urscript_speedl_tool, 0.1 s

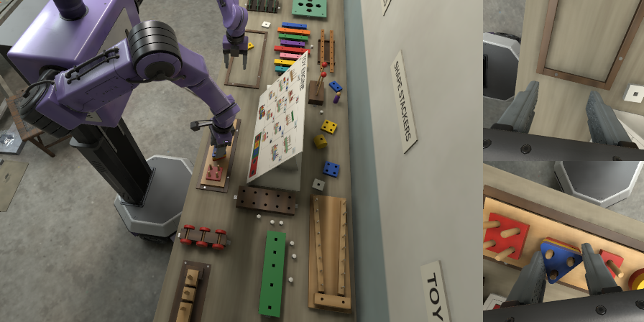R -81 889 559, -18 98 -6, -36 -1 93, 47. L -16 840 937, 0 100 0, 100 0 -8, 62. Base. Camera 950, 1 87 50, 100 -1 0

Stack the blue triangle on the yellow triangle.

speedl(in_tool([0.000, 0.000, 0.000, 0.00, 0.00, 0.00]), a=5) # right
rq_move(102) # right
speedl(in_tool([0.000, 0.000, 0.000, 0.00, 0.00, 0.00]), a=5) # left
rq_move(87) # left
set_base([0.000, 0.000, 0.00])
